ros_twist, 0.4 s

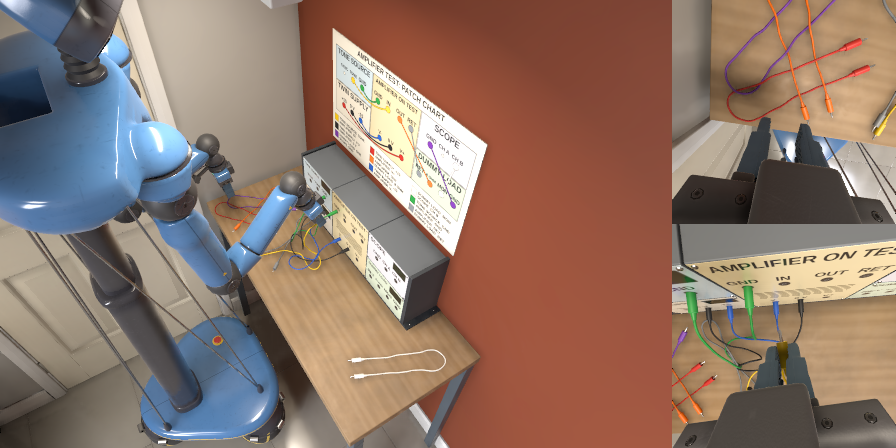R 494 -99 222, 38 4 -92, 10 -100 0, 11. L 315 258 151, 14 0 -99, -1 -100 0, 30. Base. Camera 19 -981 1318, 35 57 -74, 85 -52 0

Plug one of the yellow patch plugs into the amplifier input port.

right_twist: {linear: {x: 0.088, y: -0.010, z: -0.096}, angular: {x: 0.00, y: -0.01, z: -0.17}}
right_gripper: {position: 0.000}
left_twist: {linear: {x: 0.000, y: 0.000, z: 0.000}, angular: {x: 0.00, y: 0.00, z: 0.00}}
left_gripper: {position: 0.030}
cmd_vel: {linear: {x: 0.000, y: 0.000}, angular: {z: 0.000}}
